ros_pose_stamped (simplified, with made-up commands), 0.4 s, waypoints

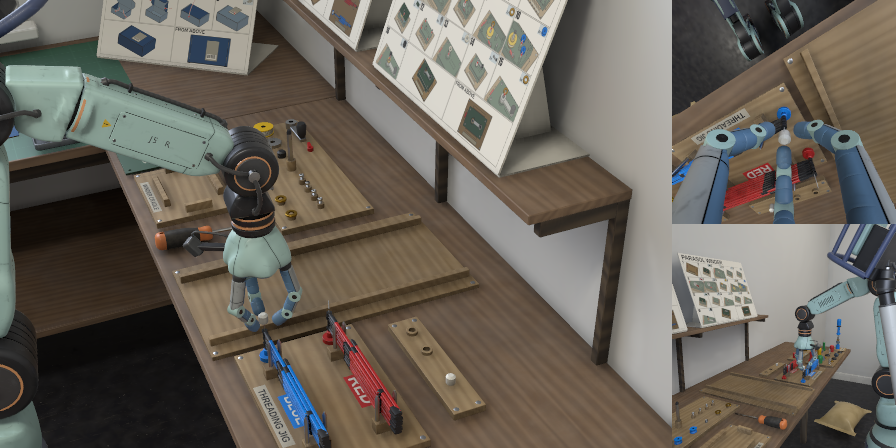R 359 -31 83, 1 -1 -100, 85 52 0, 25, tips 0 -20 146, 18 11 146, -18 10 146. Base. Camera 73 -1149 952, 29 80 -53, 93 -36 -4
pose: {position: {x: 0.3592, y: -0.0315, z: 0.0835}, orientation: {x: 0.490, y: 0.872, z: -0.004, w: 0.005}}
gripper: {position: 0.0250}
thumb: {thumb_x: 0.0000, thumb_y: -0.0202, thumb_z: 0.1463}
index: {index_x: 0.0179, index_y: 0.0108, index_z: 0.1462}
middle: {middle_x: -0.0178, middle_y: 0.0102, middle_z: 0.1464}
base: {forward: 0.0000, left: 0.0000, turn_left: 0.000}

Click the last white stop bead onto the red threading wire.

pose: {position: {x: 0.3712, y: -0.0393, z: 0.1160}, orientation: {x: 0.494, y: 0.870, z: -0.004, w: 0.005}}
gripper: {position: 0.0251}
thumb: {thumb_x: 0.0000, thumb_y: -0.0206, thumb_z: 0.1457}
index: {index_x: 0.0185, index_y: 0.0109, index_z: 0.1462}
middle: {middle_x: -0.0182, middle_y: 0.0099, middle_z: 0.1459}
base: {forward: -0.0004, left: -0.0004, turn_left: 0.000}
